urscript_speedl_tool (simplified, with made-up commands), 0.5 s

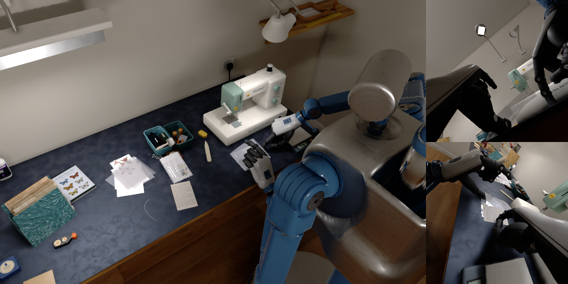R 377 1320 1305, -7 100 0, -99 -7 -8, 0, tips 46 110 134, 41 156 172, 8 57 91, -14 53 84, -31 54 77. L 204 1250 1193, -57 14 81, 8 99 -12, 69, tips 21 -4 177, 21 -127 178, 9 -62 106, -14 -57 94, -31 -56 84. Camera 1328, 2 70 71, 100 -3 0

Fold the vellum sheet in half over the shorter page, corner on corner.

right: speedl(in_tool([0.003, 0.007, 0.002, 0.00, 0.00, 0.01]), a=5)
right: rq_move(255)
right: set_thumb([0.000, 0.000, 0.000])
right: set_index([0.002, 0.002, 0.000])
right: set_middle([0.000, 0.000, 0.000])
right: set_ring([0.000, 0.000, 0.000])
right: set_little([0.000, 0.000, 0.000])
left: speedl(in_tool([0.000, 0.002, 0.001, 0.00, 0.00, 0.00]), a=5)
left: rq_move(122)
left: set_thumb([0.001, -0.005, -0.001])
left: set_index([0.000, 0.000, 0.000])
left: set_middle([0.000, 0.000, 0.000])
left: set_ring([0.000, 0.000, 0.000])
left: set_little([0.000, 0.000, 0.000])
